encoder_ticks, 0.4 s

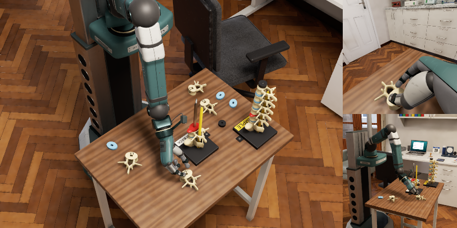R joints 22 53 115 -38 63, 615 -181 816, 60 34 -73, 38 -92 -11, 9, tips 15 30 124, 15 64 126, 6 43 74. Torso joints 649. Base. Camera 1212 -777 2183, -47 42 -78, 66 75 0
2295,2650,3353,1620,2761,9,15,30,124,15,64,126,6,43,74,649,0,0,2048

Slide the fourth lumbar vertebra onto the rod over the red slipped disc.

2295,2656,3349,1619,2761,33,15,13,124,15,81,126,6,44,74,649,0,0,2048
